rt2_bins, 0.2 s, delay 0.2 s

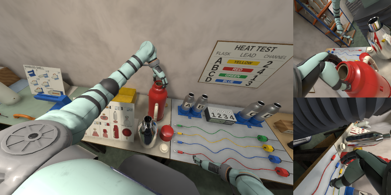R 286 -206 104, 49 4 -87, -8 100 0, 60, tips 12 3 104, 18 76 106, 4 76 106. L 529 143 350, 1 0 -100, 33 95 0, 51, tips 5 -7 104, 17 -70 105, 3 -71 105. Base. Head 23 46. Camera 76 29 745, 61 27 -74, 39 -92 -1

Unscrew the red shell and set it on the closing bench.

0 128 128 128 128 128 128 64 128 128 128 128 128 128 128 128 128 128 127 128 127 128 182 140 128 128 128 128 128 128 128 128 128 128 128 128 128 128
